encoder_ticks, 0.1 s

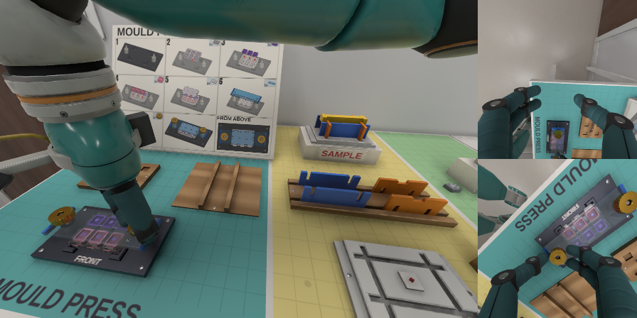R joints 79 16 -70 93 72 -93 58, 359 78 47, 0 0 -100, 84 54 0, 26, tips 0 -22 146, 12 21 146, -12 21 146. L joints 62 77 -49 99 -92 93 15, 451 367 139, 0 0 -100, 94 -35 0, 50, tips 0 34 146, 12 -33 146, -12 -32 146. Torso joints 487. Base. Head -12 34. Camera 195 -18 241, 81 -17 -57, -20 -98 0
2942,2230,1248,3111,2864,991,2705,26,0,-22,146,12,21,146,-12,21,146,2749,2919,1494,3175,1005,3101,2223,50,0,34,146,12,-33,146,-12,-32,146,487,0,0,2048,1917,2440

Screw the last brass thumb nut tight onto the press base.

2964,2238,1225,3111,2888,1016,2394,26,0,-22,146,12,21,146,-12,21,146,2749,2920,1494,3176,1005,3101,2222,50,0,35,146,12,-33,146,-12,-33,146,487,0,0,2048,1917,2440
